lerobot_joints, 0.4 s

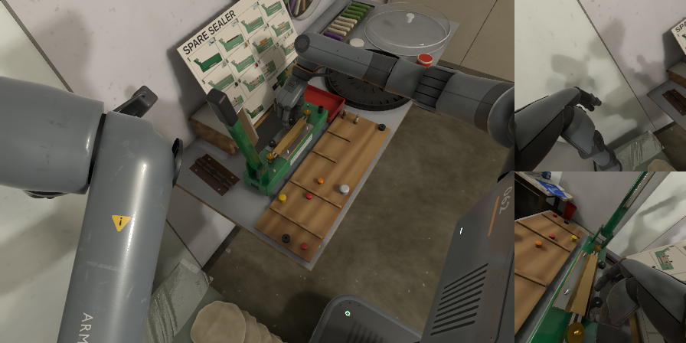R joints 30 48 -14 63 90 -83 -80, 580 -391 934, 0 5 -100, 25 97 5, 18, tips 14 22 124, 25 68 125, 6 44 75, -13 40 67. L joints 65 63 -35 118 65 -97 59, 584 166 1311, 0 0 -100, -100 0 0, 96, tips 17 13 122, 29 -106 123, 6 -107 125, -18 -107 121. Torso joints 782. Base. Camera 265 214 1660, 34 -44 -83, -85 -53 -7
{"right_j1.pos": 30.0, "right_j2.pos": 48.4, "right_j3.pos": -14.4, "right_j4.pos": 63.2, "right_j5.pos": 90.2, "right_j6.pos": -83.4, "right_j7.pos": -79.7, "right_grip.pos": 19, "right_thumb_x.pos": 14.0, "right_thumb_y.pos": 21.7, "right_thumb_z.pos": 123.5, "right_index_x.pos": 25.4, "right_index_y.pos": 68.2, "right_index_z.pos": 124.9, "right_middle_x.pos": 5.6, "right_middle_y.pos": 44.0, "right_middle_z.pos": 74.8, "right_ring_x.pos": -13.1, "right_ring_y.pos": 40.5, "right_ring_z.pos": 66.7, "left_j1.pos": 65.4, "left_j2.pos": 63.2, "left_j3.pos": -35.2, "left_j4.pos": 117.5, "left_j5.pos": 64.7, "left_j6.pos": -96.7, "left_j7.pos": 58.5, "left_grip.pos": 100, "left_thumb_x.pos": 16.9, "left_thumb_y.pos": 12.7, "left_thumb_z.pos": 122.0, "left_index_x.pos": 29.1, "left_index_y.pos": -106.0, "left_index_z.pos": 123.5, "left_middle_x.pos": 5.6, "left_middle_y.pos": -106.9, "left_middle_z.pos": 124.6, "left_ring_x.pos": -18.0, "left_ring_y.pos": -107.0, "left_ring_z.pos": 121.0, "t1.pos": 782.4, "forward.pos": 0.0, "left.pos": 0.0, "turn_left.pos": 0.0}

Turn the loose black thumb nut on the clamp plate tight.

{"right_j1.pos": 38.9, "right_j2.pos": 45.9, "right_j3.pos": -15.9, "right_j4.pos": 47.9, "right_j5.pos": 89.2, "right_j6.pos": -85.5, "right_j7.pos": -86.8, "right_grip.pos": 16, "right_thumb_x.pos": 16.8, "right_thumb_y.pos": 24.7, "right_thumb_z.pos": 123.1, "right_index_x.pos": 25.5, "right_index_y.pos": 67.9, "right_index_z.pos": 124.9, "right_middle_x.pos": 5.6, "right_middle_y.pos": 44.0, "right_middle_z.pos": 74.9, "right_ring_x.pos": -13.3, "right_ring_y.pos": 40.7, "right_ring_z.pos": 66.2, "left_j1.pos": 65.4, "left_j2.pos": 63.1, "left_j3.pos": -35.4, "left_j4.pos": 117.3, "left_j5.pos": 64.5, "left_j6.pos": -96.5, "left_j7.pos": 58.4, "left_grip.pos": 100, "left_thumb_x.pos": 16.9, "left_thumb_y.pos": 12.7, "left_thumb_z.pos": 122.0, "left_index_x.pos": 29.1, "left_index_y.pos": -106.0, "left_index_z.pos": 123.5, "left_middle_x.pos": 5.6, "left_middle_y.pos": -106.9, "left_middle_z.pos": 124.6, "left_ring_x.pos": -18.0, "left_ring_y.pos": -107.0, "left_ring_z.pos": 121.0, "t1.pos": 782.4, "forward.pos": 0.0, "left.pos": 0.0, "turn_left.pos": 0.0}
